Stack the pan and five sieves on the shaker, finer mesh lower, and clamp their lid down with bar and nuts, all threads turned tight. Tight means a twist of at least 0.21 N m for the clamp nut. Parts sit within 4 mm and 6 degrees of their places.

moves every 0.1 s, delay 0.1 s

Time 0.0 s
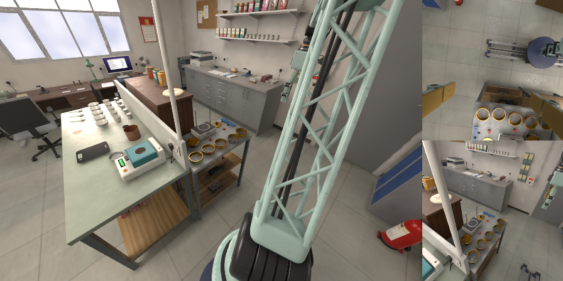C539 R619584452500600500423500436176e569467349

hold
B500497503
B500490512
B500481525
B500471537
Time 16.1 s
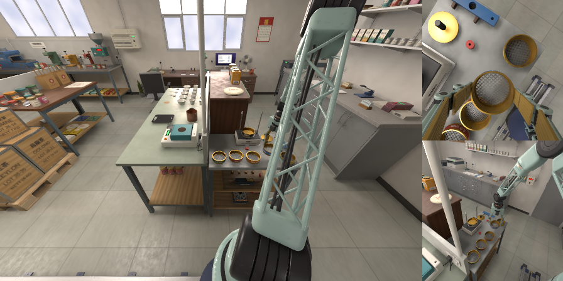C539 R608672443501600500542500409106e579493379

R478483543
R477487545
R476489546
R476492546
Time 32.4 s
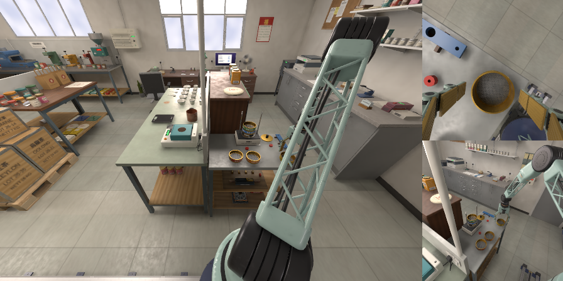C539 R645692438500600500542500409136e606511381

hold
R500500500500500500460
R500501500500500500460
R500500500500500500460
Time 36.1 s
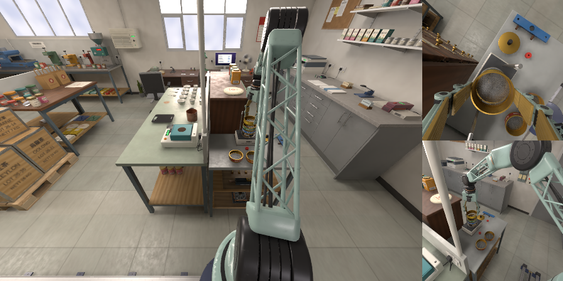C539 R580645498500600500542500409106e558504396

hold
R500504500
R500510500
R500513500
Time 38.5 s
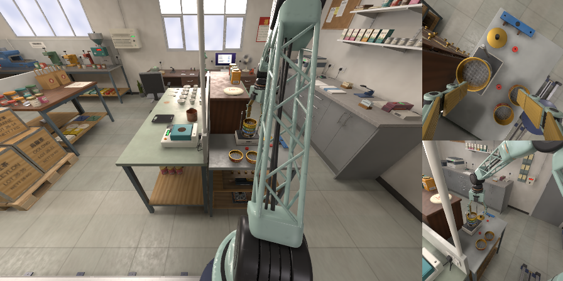C539 R580639474500600502542501409130e557485378

R501520453498500500504
R500524456
R499530460
R500536464
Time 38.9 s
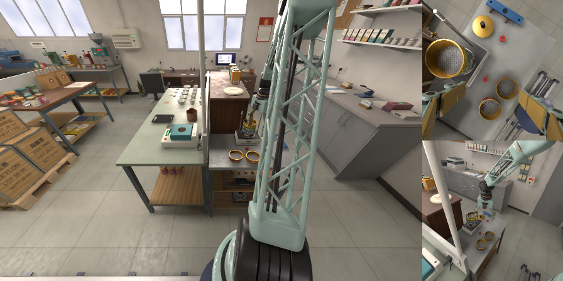C539 R580648454500600502542501409134e558480372

R500540470
R500544476
R500546482
R500546488
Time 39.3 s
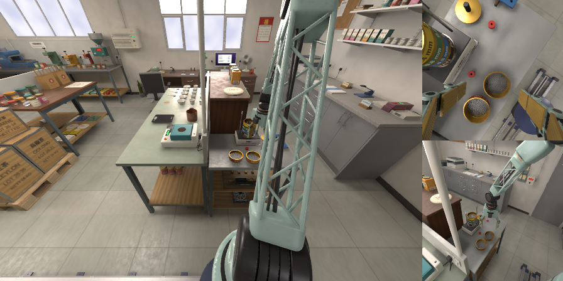C539 R580664443500600501542501409134e561484376

R500539493
R500529497
R500516499
R500507500
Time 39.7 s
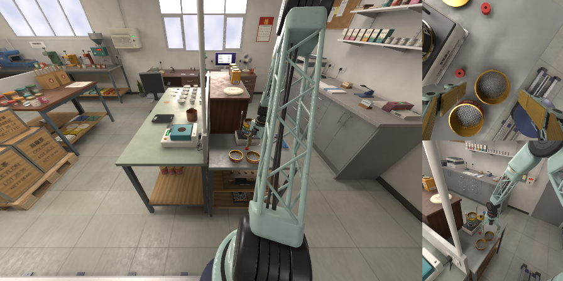C539 R580682439500600500542500409134e564494386

hold
hold
hold
R500510500
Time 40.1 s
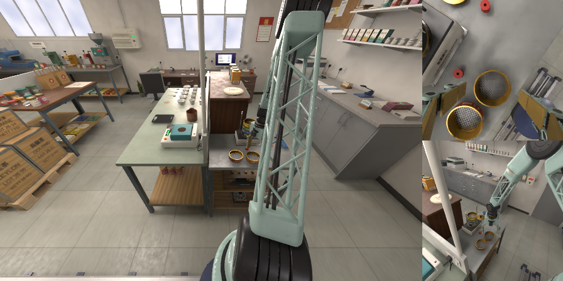C539 R580683439500600500542500409134e564494386

R500520500
R500523501
R500516500
R500508500
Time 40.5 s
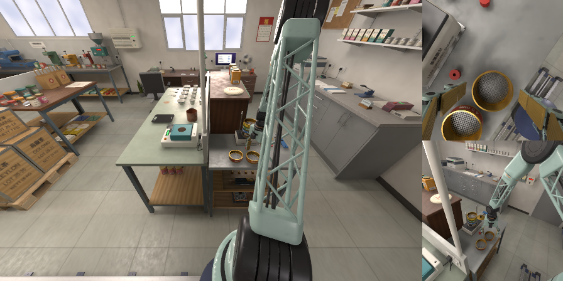C539 R580690439500600499542499409134e565499390

hold
hold
R500499499500500500460
R500500500
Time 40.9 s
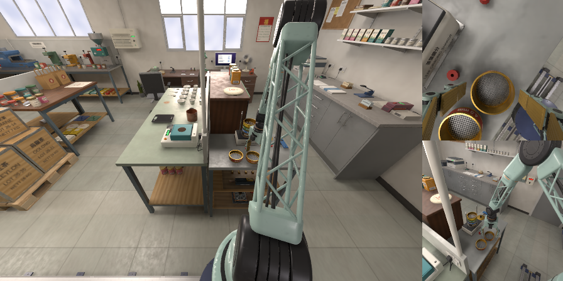C539 R580692439500600500542500409134e566501391

hold
hold
hold
hold
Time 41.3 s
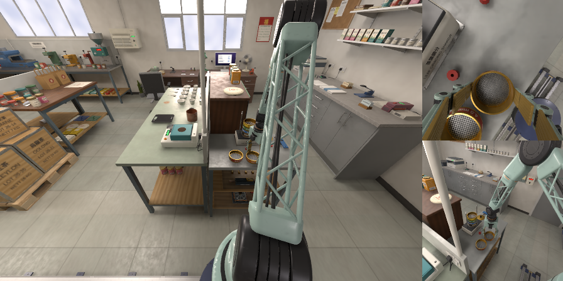C539 R580692439500600500542500409106e566501391

hold
hold
R500489500
R500477501
R499463501
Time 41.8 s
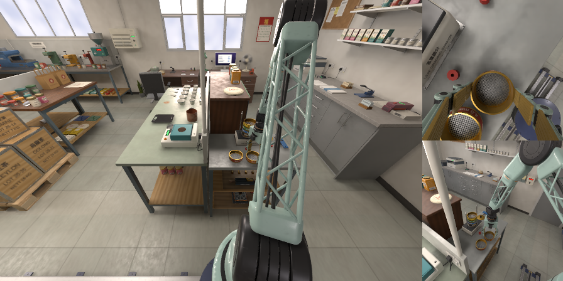C540 R580689439500600500542500409106e565497388

R500455504
R500450506
R500450509
R500452514
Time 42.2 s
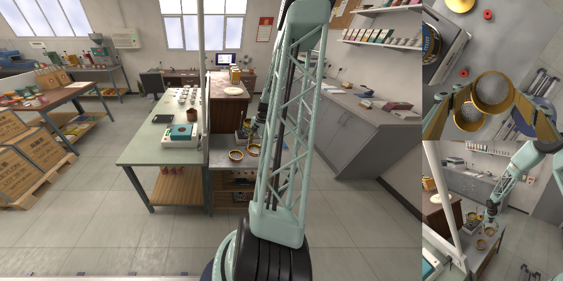C539 R580672441500600500542500409106e562487380

R500452518
R500456523
R500460527
R501465535
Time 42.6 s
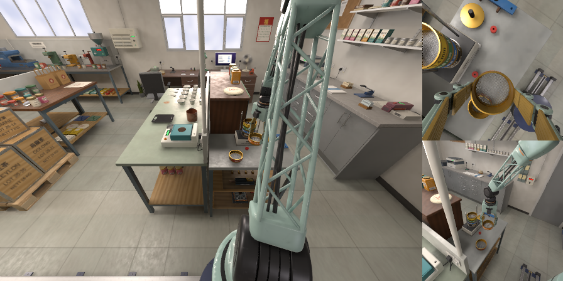C539 R580651448500600499542499409106e558479372

R501470540
R500478546
R500485549
R500493551502500500500
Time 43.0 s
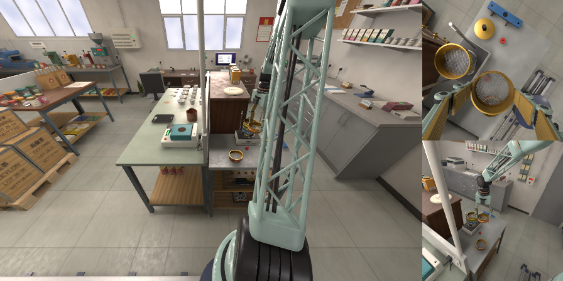C539 R580636467500600498542498409106e557484377

R500499551
R501504550
R501508547
R500509537
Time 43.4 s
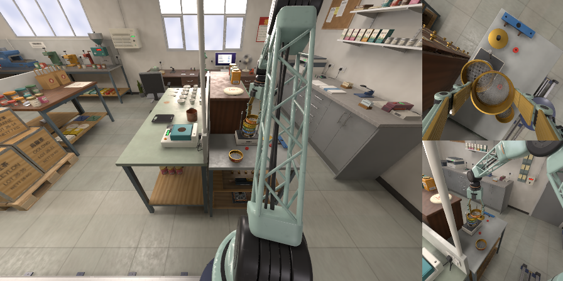C539 R580635486500600498542498409106e557494387

R500507525
R500503512
hold
hold
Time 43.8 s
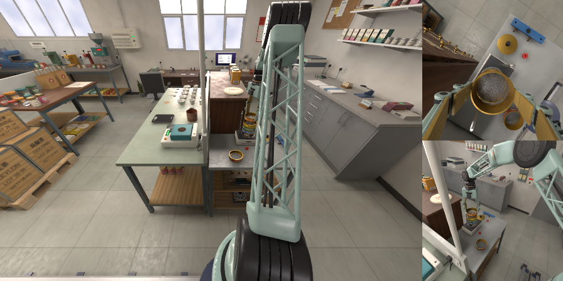C539 R580638498500600499542499409106e558502394

hold
R500507501
R500513501
R500514500
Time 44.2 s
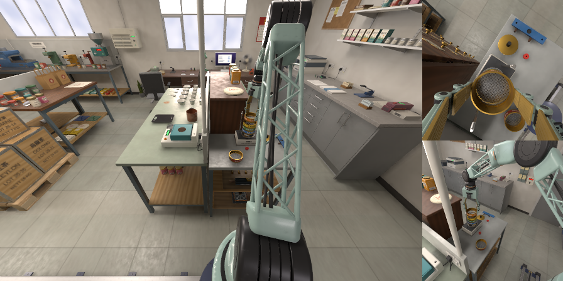C539 R580640498500600500542500409106e558503395

R500509499
R500507500
R500507500
R500505500
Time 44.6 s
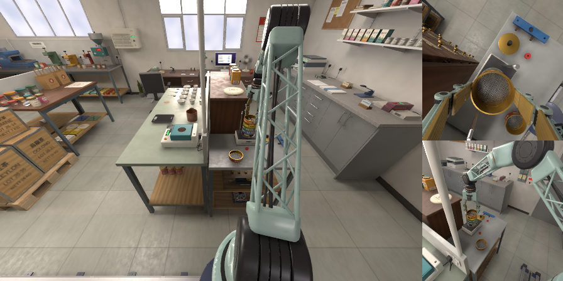C539 R580644498500600500542500409106e558504396

hold
hold
R500501500500500500518
hold
hold
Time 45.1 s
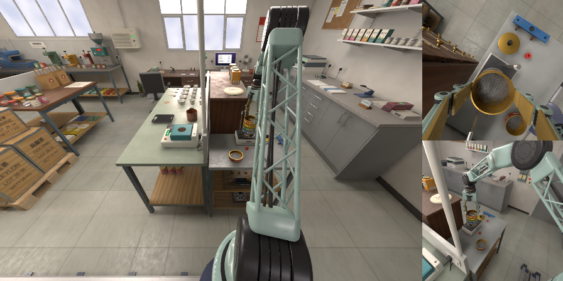C539 R580645498500600500542500409106e558504396

hold
hold
hold
R500498500
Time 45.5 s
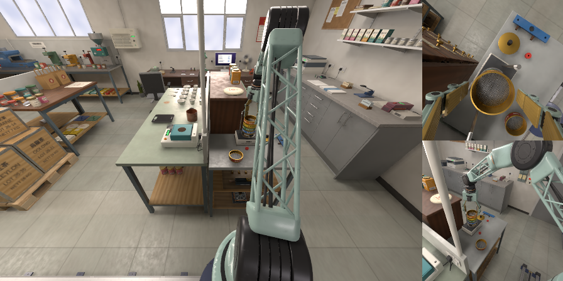C539 R580645498500600500542500409124e558504396

R500488498
R500477494
R500470483
R500469471
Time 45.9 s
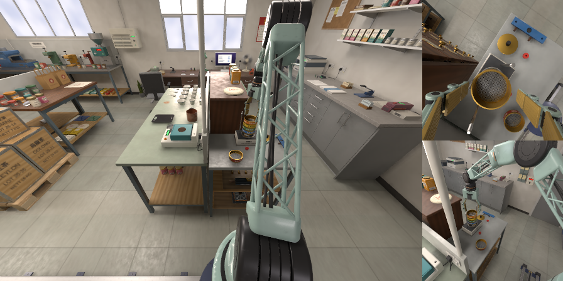C539 R580638496500600500542500409124e558501394

R500477459
R499489451499500500503
R495504449
R489514450498500500507
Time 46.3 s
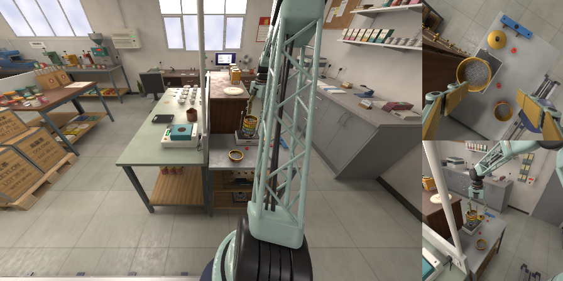C539 R580631477500600501542501409124e556486380

R483524457
R478532463498500501503
R475537469
R473539474
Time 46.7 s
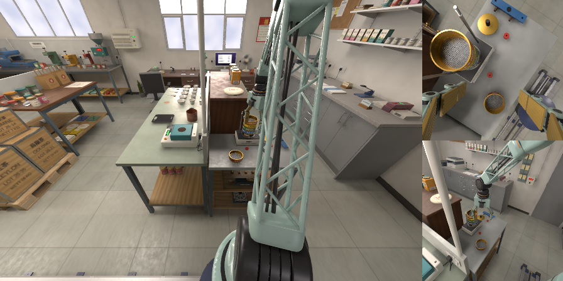C539 R570644458500600501542501409134e552479372

R471540479
R472541481
R472542481
R473543482
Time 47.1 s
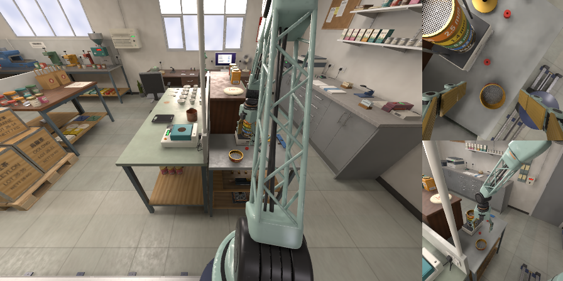C539 R558663449500600500542500409134e547483379

R475543484
R478541486
R485532490
R492523494
